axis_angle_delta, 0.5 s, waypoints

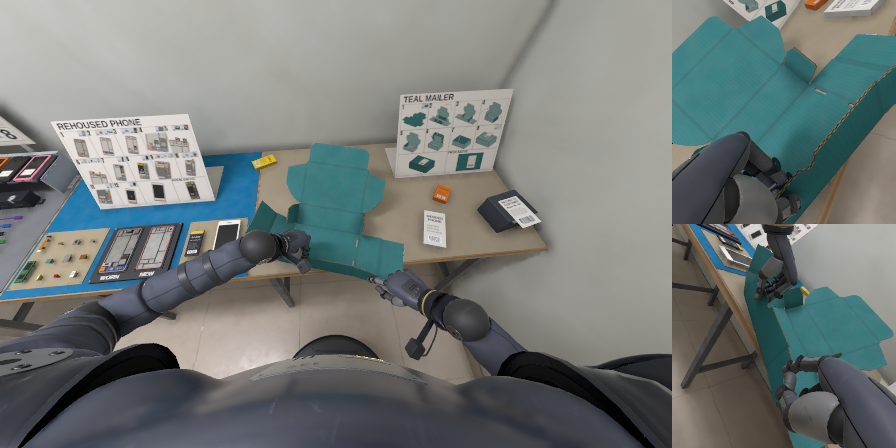R 286 -137 895, 10 8 -99, 77 62 13, 0, tips 32 78 94, 29 110 122, 5 40 64, -10 37 59, -22 38 55. L 401 109 878, -8 0 -100, -88 46 7, 0, tips 18 -38 124, 22 -51 126, 4 -47 123, -11 -43 120, -28 -49 109. Base. Head 1 57. Camera 115 1 1509, 54 1 -84, 2 -100 0

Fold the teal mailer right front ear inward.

right position: 0.9 -1.0 -6.3; rotation: 0.64 0.43 0.64 0.2; thumb: 0.1 0.0 0.0; index: 0.0 0.0 0.0; middle: 0.0 0.0 0.0; ring: 0.0 0.0 0.0; little: 0.0 0.0 0.1
left position: 0.1 0.1 -1.2; rotation: 0.46 0.88 0.10 0.6; thumb: 0.1 -3.2 -1.6; index: -0.3 2.0 -1.0; middle: 0.0 0.5 -0.3; ring: -0.1 0.0 0.0; little: 0.0 0.0 0.0
base: 0.0 0.0 0.0
head: -0.2 -0.1
